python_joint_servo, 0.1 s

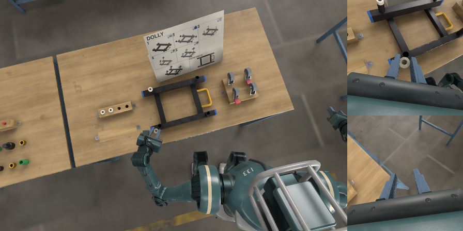R joints 83 100 -71 138 -118 75 62, 392 -421 1060, 64 -25 -73, -36 -93 0, 38. L joints -21 31 64 133 78 -100 155, 294 438 983, 65 -22 -72, -33 -94 -1, 23. Torso joints 386. Base. Camera 196 344 1990, 17 1 -98, 2 -100 0
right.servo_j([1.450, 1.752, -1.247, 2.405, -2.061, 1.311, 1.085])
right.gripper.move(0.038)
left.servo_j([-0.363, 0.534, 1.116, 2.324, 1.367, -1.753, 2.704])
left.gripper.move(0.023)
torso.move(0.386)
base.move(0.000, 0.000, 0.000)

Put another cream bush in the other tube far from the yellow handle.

right.servo_j([1.449, 1.751, -1.247, 2.405, -2.063, 1.311, 1.085])
left.servo_j([-0.383, 0.536, 1.125, 2.331, 1.391, -1.743, 2.706])
left.gripper.move(0.000)
